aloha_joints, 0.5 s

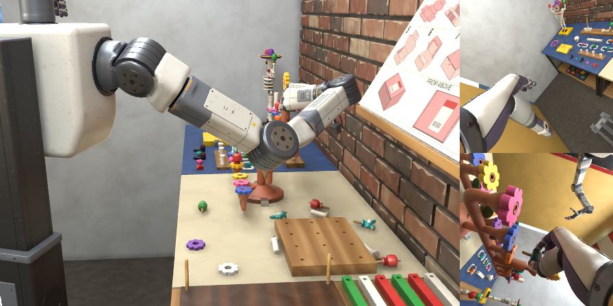R joints 27 49 13 68 112 -94 -144, 576 -461 307, 84 39 -37, -39 92 8, 7, tips 16 30 124, 16 61 125, 7 45 63, -10 43 56, -22 41 51. L joints 120 54 -78 92 86 -97 37, 549 299 587, 0 0 -100, -100 0 0, 96, tips 15 12 123, 21 -106 124, 4 -106 125, -13 -107 122, -28 -104 102. Torso joints 760. Base. Camera -920 -696 601, 93 26 -28, 27 -96 -1
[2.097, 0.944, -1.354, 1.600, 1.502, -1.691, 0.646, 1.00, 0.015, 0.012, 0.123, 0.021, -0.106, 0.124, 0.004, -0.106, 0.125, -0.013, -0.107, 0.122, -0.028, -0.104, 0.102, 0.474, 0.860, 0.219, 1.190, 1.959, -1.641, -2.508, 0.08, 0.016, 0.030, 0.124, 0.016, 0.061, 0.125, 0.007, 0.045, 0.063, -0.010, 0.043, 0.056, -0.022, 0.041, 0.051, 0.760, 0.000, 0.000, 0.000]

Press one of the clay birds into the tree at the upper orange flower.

[2.097, 0.944, -1.354, 1.600, 1.503, -1.691, 0.646, 1.00, 0.015, 0.012, 0.123, 0.021, -0.106, 0.124, 0.004, -0.106, 0.125, -0.013, -0.107, 0.122, -0.028, -0.104, 0.102, 0.580, 0.853, 0.150, 1.082, 1.923, -1.705, -2.641, 0.00, 0.017, 0.037, 0.122, 0.017, 0.053, 0.123, 0.007, 0.045, 0.062, -0.011, 0.043, 0.056, -0.021, 0.041, 0.051, 0.760, 0.000, 0.000, 0.000]
